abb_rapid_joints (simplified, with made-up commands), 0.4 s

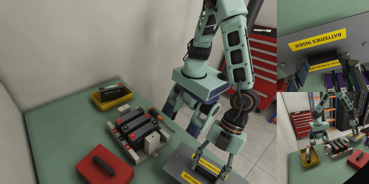R joints -37 34 22 110 -55 31 83, 404 401 88, 36 10 -93, -29 96 -1, 69. Torso joints 403. Base. Camera 747 485 636, -44 -66 -61, -83 55 0
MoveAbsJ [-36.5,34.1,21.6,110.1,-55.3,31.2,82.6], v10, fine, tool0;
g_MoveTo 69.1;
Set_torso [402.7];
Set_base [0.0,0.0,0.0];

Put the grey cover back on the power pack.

MoveAbsJ [-29.4,25.5,28.1,108.8,-42.9,39.1,71.2], v300, fine, tool0;
g_MoveTo 59.6;
Set_base [-0.1,0.0,0.0];
